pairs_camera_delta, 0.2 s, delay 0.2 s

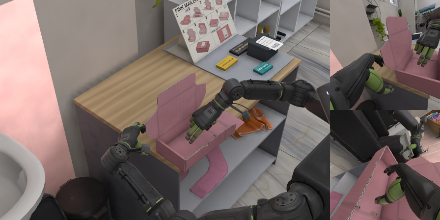R 131 91 1593, -27 57 78, -72 42 -55, 84, tips 15 -2 124, 24 96 126, 6 96 126, -10 40 66, -22 39 60. L -72 115 1493, 43 31 85, 10 92 -39, 71, tips 15 -4 124, 24 -90 126, 6 -90 125, -10 -40 66, -21 -39 60. Base. Camera 1175, -1 -75 -66

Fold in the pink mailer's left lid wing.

R: position x=+2 y=+39 z=+36 rotation rx=+1.3 ry=-2.4 rz=-1.1 grip=+1 thumb thumb_x=+0 thumb_y=+0 thumb_z=+0 index index_x=+0 index_y=+0 index_z=+0 middle middle_x=+0 middle_y=+0 middle_z=+0 ring ring_x=+0 ring_y=+0 ring_z=+1 little little_x=+0 little_y=+0 little_z=+1 | L: position x=+19 y=+12 z=-14 rotation rx=+0.2 ry=+0.0 rz=+4.7 grip=+1 thumb thumb_x=+0 thumb_y=+0 thumb_z=+0 index index_x=+0 index_y=+0 index_z=+0 middle middle_x=+0 middle_y=+0 middle_z=+0 ring ring_x=+0 ring_y=-1 ring_z=+0 little little_x=+0 little_y=+0 little_z=+1 | base forward=+0 left=+0 turn_left=+0.0
